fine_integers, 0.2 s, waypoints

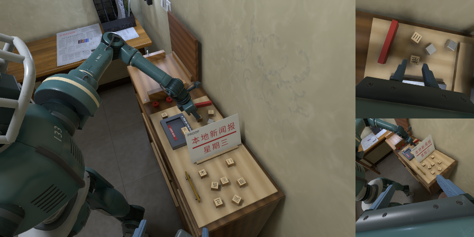R 429 -96 1230, -10 76 -64, 99 5 -10, 110. L 391 517 906, 36 19 -91, 47 -88 1, 40. Base. Camera 497 -215 1697, -18 65 -74, 98 17 -8
42922,-9624,123014,-16666,-16754,-6721,11000,39071,51714,90602,-28905,-7271,-6227,3983,0,0,0

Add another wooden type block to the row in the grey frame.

42926,-9619,123012,-16665,-16754,-6720,11000,39166,51740,90392,-28923,-7241,-6229,3983,6,-15,0
